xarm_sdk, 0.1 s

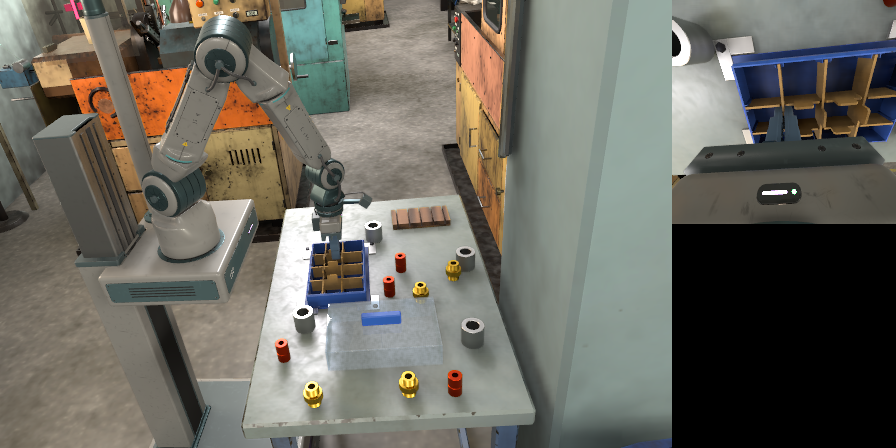R 411 21 35, 0 0 -100, 6 -100 0, 2. Base. Camera 598 -1079 796, -14 84 -52, 99 9 -11
arm.set_servo_cartesian([411.1, 20.7, 34.9, 179.8, 0.0, 3.7])
arm.set_gripper_position(15)
base.move(0.0, 0.0, 0.0)

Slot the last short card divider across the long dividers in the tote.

arm.set_servo_cartesian([411.4, 20.7, 34.0, 179.8, 0.1, 3.6])
arm.set_gripper_position(124)
